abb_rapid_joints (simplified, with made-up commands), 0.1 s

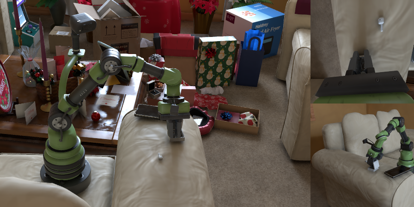R joints -5 34 79 -49 79 -105, 370 -43 35, 6 -40 -91, -99 -14 0, 13. Camera 251 -1113 840, 4 84 -54, 100 -2 5
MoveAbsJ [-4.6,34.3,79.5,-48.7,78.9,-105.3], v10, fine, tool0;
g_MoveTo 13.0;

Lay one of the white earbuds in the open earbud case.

MoveAbsJ [-4.8,34.2,79.7,-48.7,78.8,-105.1], v10, fine, tool0;
g_MoveTo 28.0;
